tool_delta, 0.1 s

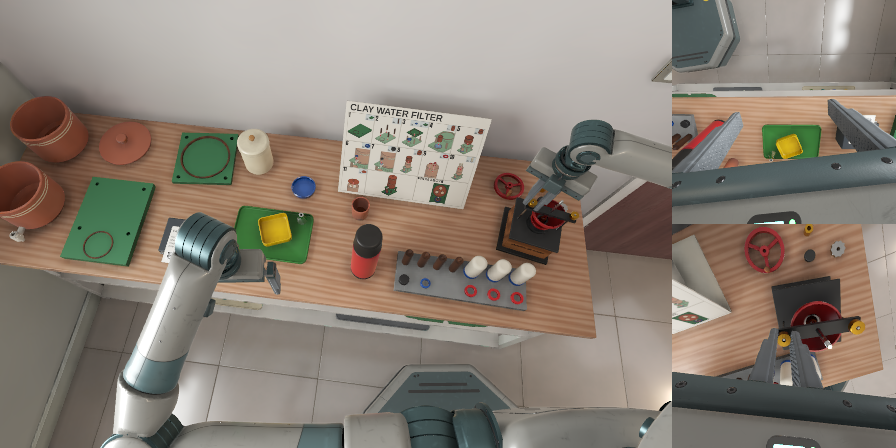R 497 944 471, 0 100 0, 80 0 -60, 18. L -190 833 221, 0 100 0, -100 0 -1, 128. Base. Camera 1827, 0 92 40, 100 0 0

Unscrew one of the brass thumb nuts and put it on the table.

R500500498500500438482 L500500500 B500500500
